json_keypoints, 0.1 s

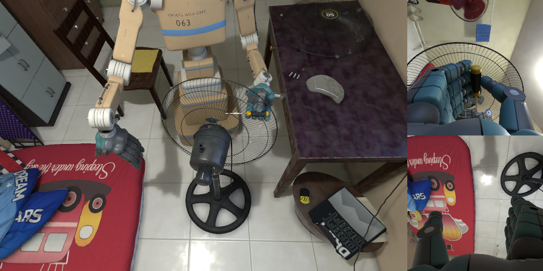R 662 -428 786, 4 -17 -99, 20 97 -16, 156, tips 0 -96 181, 43 93 184, 14 93 184, -14 93 184, -43 93 184. L 596 220 852, 91 -34 24, -22 9 97, 16, tips 0 25 179, 43 -17 184, 14 -17 184, -14 -17 184, -43 -17 184. Camera 1178 -23 1695, -52 -1 -86, 12 99 -9
{"right": {"points": [657.2, -408.2, 904.6, 644.7, -513.6, 800.1, 679.7, -342.9, 772.6], "thumb": [0.0, -95.9, 180.6], "index": [42.7, 92.9, 183.7], "middle": [14.2, 92.9, 183.7], "ring": [-14.2, 92.9, 183.7], "little": [-42.7, 92.9, 183.7]}, "left": {"points": [486.4, 261.0, 823.2, 591.5, 222.0, 869.8, 599.6, 218.6, 834.7], "thumb": [0.0, 24.8, 178.7], "index": [42.7, -17.1, 183.5], "middle": [14.2, -17.2, 183.6], "ring": [-14.2, -17.2, 183.6], "little": [-42.7, -17.0, 183.5]}}

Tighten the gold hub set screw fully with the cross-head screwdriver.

{"right": {"points": [656.9, -407.8, 904.9, 644.4, -513.4, 800.6, 679.4, -342.8, 772.8]}, "left": {"points": [469.7, 286.1, 834.0, 577.5, 244.4, 868.2, 581.2, 242.4, 847.1], "thumb": [0.0, -1.0, 167.7], "index": [42.7, -5.2, 179.0], "middle": [14.2, -4.9, 179.4], "ring": [-14.2, -4.9, 179.4], "little": [-42.7, -4.1, 177.9]}}
